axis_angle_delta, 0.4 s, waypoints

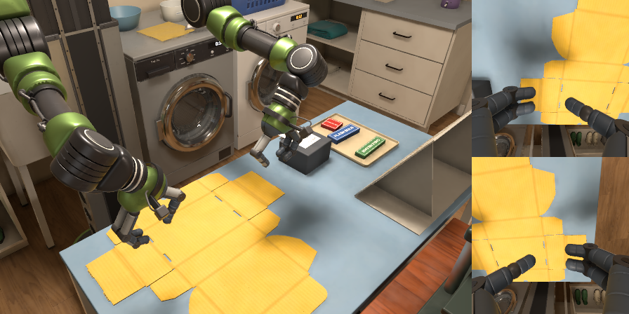R 614 -170 175, 0 8 -100, 2 -100 -8, 40, tips 0 -29 129, 12 28 131, -12 28 131. L 606 157 175, 0 -8 -100, 2 -100 8, 40, tips 0 29 130, 12 -28 131, -12 -28 131. Base. Camera 1119 -384 737, -62 51 -59, 64 77 -1

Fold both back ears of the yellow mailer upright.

right position: -0.1 0.1 0.1; rotation: -0.88 -0.46 0.09 0.2; gripper: 4.0; thumb: 0.0 0.0 0.0; index: 0.0 0.0 0.0; middle: 0.0 0.0 0.0
left position: -0.1 0.1 0.0; rotation: -0.98 -0.20 0.09 0.2; gripper: 4.0; thumb: 0.0 0.0 0.0; index: 0.0 0.1 0.0; middle: 0.0 0.1 0.0
base: 0.7 -1.9 0.5
